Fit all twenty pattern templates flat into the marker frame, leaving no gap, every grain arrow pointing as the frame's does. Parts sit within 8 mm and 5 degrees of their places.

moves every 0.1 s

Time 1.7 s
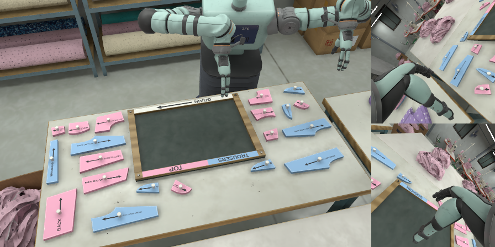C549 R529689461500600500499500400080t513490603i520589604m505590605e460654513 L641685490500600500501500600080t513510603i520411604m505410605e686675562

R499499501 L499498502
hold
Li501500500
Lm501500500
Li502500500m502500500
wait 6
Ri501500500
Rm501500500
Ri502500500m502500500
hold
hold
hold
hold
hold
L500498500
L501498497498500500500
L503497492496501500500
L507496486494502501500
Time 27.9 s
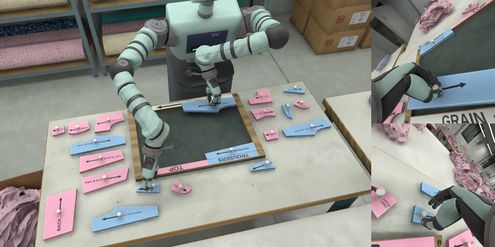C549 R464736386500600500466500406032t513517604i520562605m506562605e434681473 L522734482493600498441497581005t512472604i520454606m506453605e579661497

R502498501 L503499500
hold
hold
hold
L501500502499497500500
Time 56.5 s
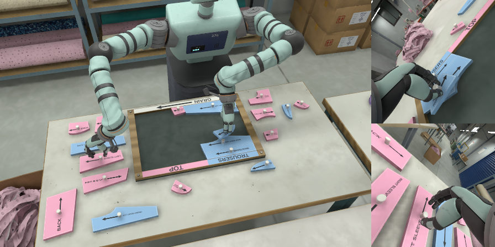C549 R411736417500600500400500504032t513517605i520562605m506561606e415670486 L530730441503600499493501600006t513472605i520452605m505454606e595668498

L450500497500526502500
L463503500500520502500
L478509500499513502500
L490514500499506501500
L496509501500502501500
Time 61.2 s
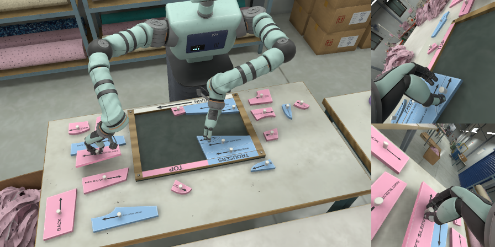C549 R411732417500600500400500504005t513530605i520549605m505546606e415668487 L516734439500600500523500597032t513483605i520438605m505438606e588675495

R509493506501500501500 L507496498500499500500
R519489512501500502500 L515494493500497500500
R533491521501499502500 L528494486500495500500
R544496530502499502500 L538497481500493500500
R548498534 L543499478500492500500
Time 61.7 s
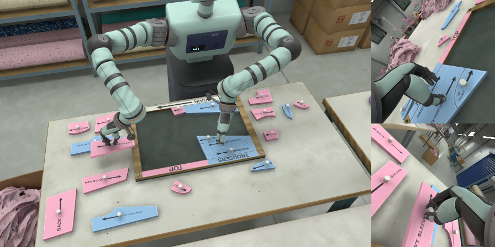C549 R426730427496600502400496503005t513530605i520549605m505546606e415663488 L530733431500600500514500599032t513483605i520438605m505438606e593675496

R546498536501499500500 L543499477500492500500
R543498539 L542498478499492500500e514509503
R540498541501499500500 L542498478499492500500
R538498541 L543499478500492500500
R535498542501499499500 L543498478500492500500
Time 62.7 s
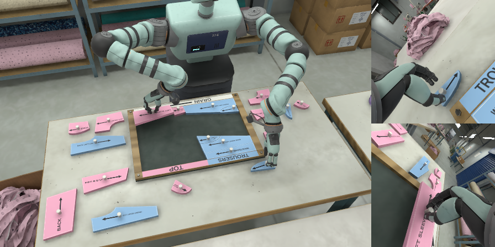C549 R460731468496600502400496499005t513530605i520549605m505546606e420660486 L570736409500600500489500599032t513483605i520438605m505438606e603682498

R505515509
R502511504 L500499501
hold
hold
hold
L500498502
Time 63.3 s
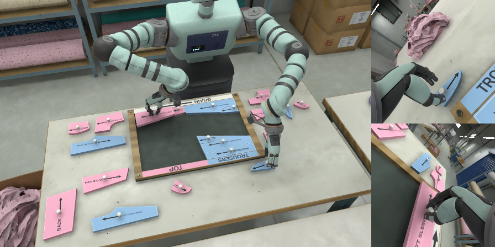C549 R461735469496600503400496499005t513530605i520549605m505546606e421663484 L570736409500600500489500599032t513483605i520438605m505438606e603682498

hold
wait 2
R499499501499501500500
R499500501499502501500
R500500501
R501501501500501500500
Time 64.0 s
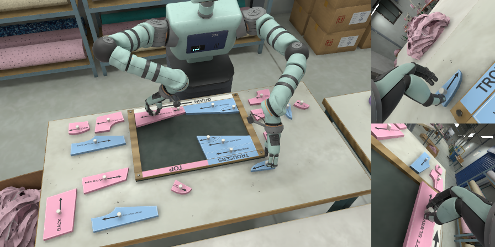C549 R460736469496600502400496501005t513530605i520549605m505546606e421664484 L570736409500600500489500599032t513483605i520438605m505438606e603682498

R501503501
R500504502
R498504505
R497503508
R497502507
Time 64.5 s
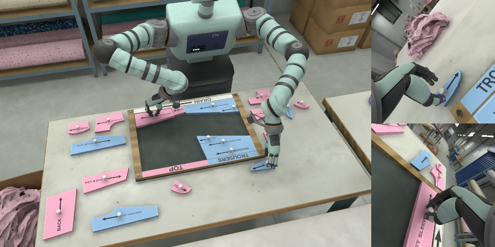C549 R460739470496600502400496501005t513530605i520549605m505546606e420666484 L570736409500600500489500599032t513483605i520438605m505438606e603682498

R498502505
R499501503
hold
hold
Rt499504499i500498500m500498500 L500504502t500495500i500503500m500504500
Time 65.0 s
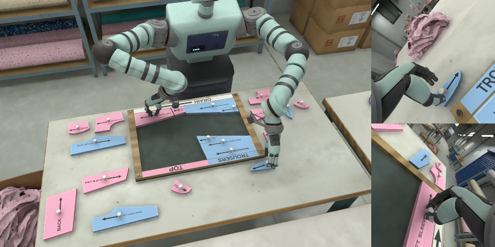C549 R459740472496600502400496501005t513530605i520549605m505546605e420666484 L570736409500600500489500599032t513483605i520438605m505438606e603682498

Rt500501500i500499500m500499500 L500510502t500493500i500505500m500506500
Rt500499500i500501500m500501500 L501512502t500493500i500505500m500506500
Rt500499500i500502500 L501510502t500494500i500506500m500506500
Rt500498500i500502500m500502500 Lt500495500i500506500m500506500
R500497501499500500500t500498500i500503500m500503500 L500500502t500495500i500506500m500506500
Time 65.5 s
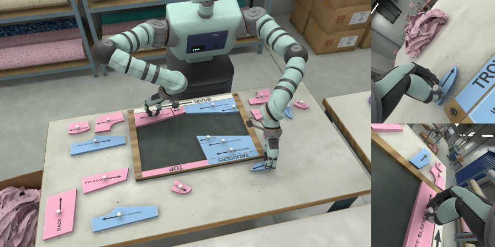C549 R459740471496600502400496501009t512528605i520551605m505548606e420666484 L570741409500600500489500599015t513475605i520446606m505447606e603685498

R499488502498500498500t500495500i500506500m500508500 Lt500495500i500506500m500506500
R499480501498500496500t500490500i500511500m500513500 Lt500494500i500506500m500506500
R497482497499501497500 Lt500494500i500506500m500506500
R492489492500503499500i500505500m500507499 Lt500499499i500507499m500501499
R485495483500506500500 Lt500495498i499502499m500503498
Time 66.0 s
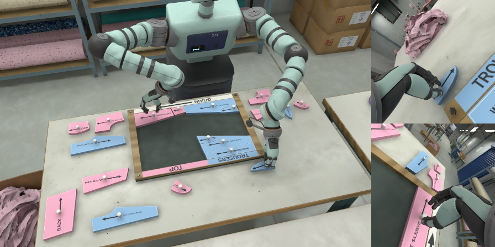C549 R457733470500600500400500503030t512518605i520562605m505561606e416663488 L570741410500600500489500599006t513471606i521453606m506453607e603685498

R478498476500508500500
R473498475500509500500
R471498476499509501500 L500497501
R469498476499509501500 L501493501
R470498478499509500500 L501488502
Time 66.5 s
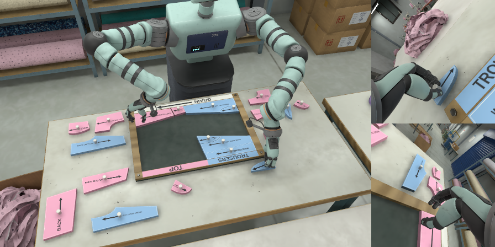C549 R442733455500600500402500520032t512517605i520562605m505562605e411663492 L570741409500600500489500599005t513471605i520453606m506453606e603684498

R477499485499507500500 L500478502
R485499491500504501500 L500472502
R493498496 L501481502501499500500
R499498500
L500498501500500500500
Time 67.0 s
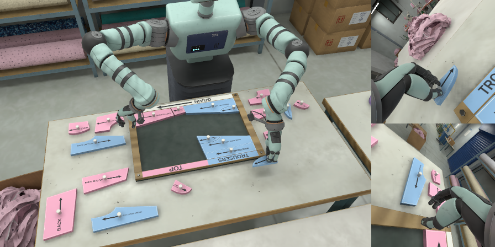C549 R435733450500600501404500527032t512517605i520562605m505562605e409664493 L570732409500600501488499599005t513471605i520453606m506453606e603680499

R501498501499500500500
hold
R500498502 L501498502
hold
R498498500500501500500 L498496507499501500500
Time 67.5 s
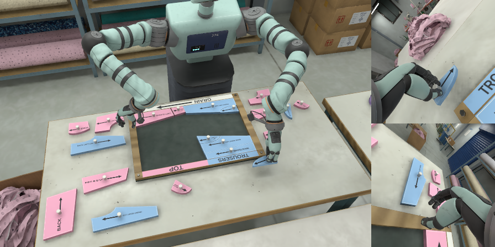C549 R435733450500600500404500527032t512517605i520562605m505562605e409664494 L570732409500600500488500599005t513471605i520453606m506453606e603680499

R492498497500503500500 L494492516498502500500
R482498493500506500500 L487492530498503500500
R470498489500509500500 L478495548499505501500
R463498486500511501500 L472498560500507501500
R460498486500512501500 L470499563500508500500
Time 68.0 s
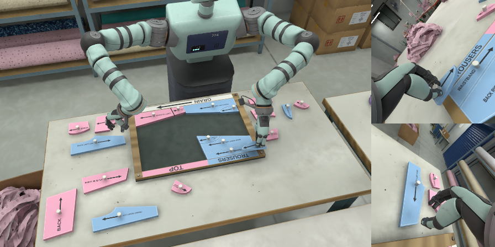C549 R423733445500600501408500540032t512517605i520562605m505562605e407665495 L560730428500600497496503600005t513471605i520453606m506453606e613673505

R459498486499512500500 L473500557501507500500
R459498486499512500500 L479501545501505500500
R465501489500510501500 L486506531501504500500
R476507493500507501500 L493513517
R488507496499504501500 L498513508
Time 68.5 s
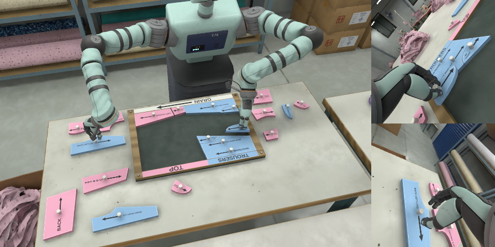C549 R403735438501600501418500557032t512517605i520562605m505562605e407668493 L550733449500600497505503600005t513471605i520453606m506453606e616671508

R496502499 L500506504
hold
hold
hold
hold
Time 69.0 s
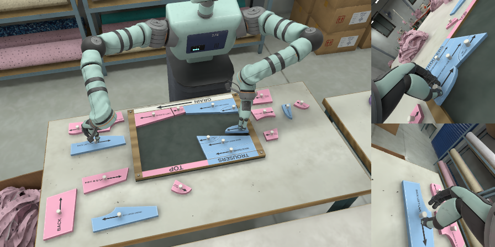C549 R402736437500600500419500558032t512517605i520562605m505562605e407669493 L550735450500600497505503600005t513471605i520453606m506453606e616672507

L501501500500500501500
L500503499
L500504500
L501505500e500510498
L503505499
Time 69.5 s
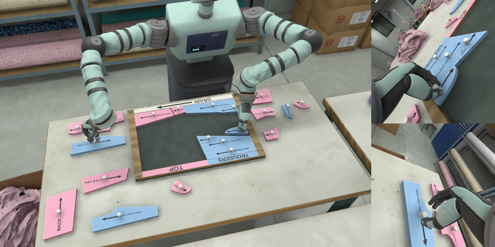C549 R402736437500600500419500558032t512517605i520562605m505562605e407669493 L550738449499600497505503600005t513471605i520453606m506453606e616675507

L505504497
L505503497
L504502499
hold
L501499501
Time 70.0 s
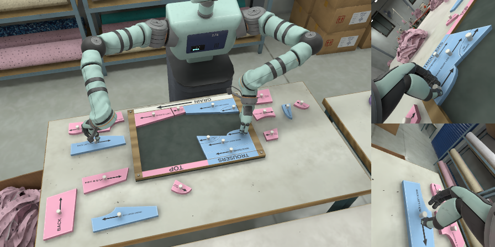C549 R402736437500600500419500558032t512517605i520562605m505562605e407669493 L551740448499600497505503600005t513471605i520453606m506453606e617676507

hold
hold
R501505501t500507499i500495500m500496500 Lt500498500i500501500m500501500
R501511501 L501499501501500500500t499500500i500500501m500501500
R501511501t500506500i500495500m500496501 Lt500501500i500499500m500499500
R501509502t500504500i500495500m500496500 Lt500502500i500498500m500498500
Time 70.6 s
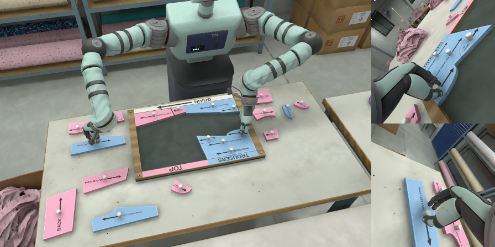C549 R402740437500600500419500558021t512523604i520557605m505558605e408671492 L551740448499600498505502600007t513472605i520452606m506452606e617676507

R501504502t500503500i500495500m500495500 Lt500502500i500497499m500497500
R501500502t500504500i500495500m500495500 L501497501t500503500i500497500m500497500
Rt500504500i500495500m500495500 L500488501501500500500t500509499i500492499m500491499
Rt500504500i500495500m500495500 L500480501502500499500t500512499i500488499m500487499
Rt500499500i500494500m500495500 L500484501t500511500i500488500m500487500
